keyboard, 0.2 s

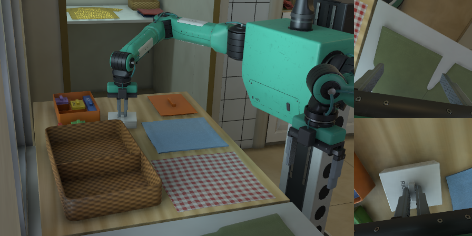R -183 684 1603, 0 100 -1, 99 0 12, 11. L 322 502 887, 0 100 0, 56 0 -83, 110. Base. Camera 1490, 2 40 92, 100 -4 0

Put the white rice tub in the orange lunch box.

R> r11 s1 x11
